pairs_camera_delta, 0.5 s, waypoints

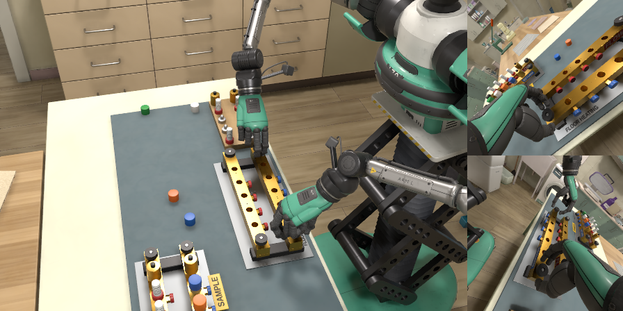R 63 -26 1372, 1 75 66, 12 65 -75, 36, tips 15 21 124, 24 72 125, 6 73 125, -10 40 66, -21 39 60. L 133 163 1149, 1 76 65, 99 -8 9, 35, tips 15 -22 125, 24 -72 125, 6 -72 125, -10 -40 66, -21 -39 60. Base. Camera 945, 0 -76 -65

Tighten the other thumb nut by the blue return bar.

R: position x=+0 y=+0 z=-1 rotation rx=-0.9 ry=-46.0 rz=-40.4 grip=-9 thumb thumb_x=+0 thumb_y=+5 thumb_z=+0 index index_x=+0 index_y=-5 index_z=+0 middle middle_x=+1 middle_y=-4 middle_z=+0 ring ring_x=+0 ring_y=+0 ring_z=+0 little little_x=+0 little_y=+0 little_z=+0 | L: position x=+0 y=+1 z=+1 rotation rx=-0.2 ry=-45.8 rz=-39.7 grip=-10 thumb thumb_x=+0 thumb_y=-6 thumb_z=+0 index index_x=+0 index_y=+5 index_z=+0 middle middle_x=+0 middle_y=+5 middle_z=+0 ring ring_x=+0 ring_y=+0 ring_z=+0 little little_x=+0 little_y=+1 little_z=-1 | base forward=+0 left=+0 turn_left=+0.0
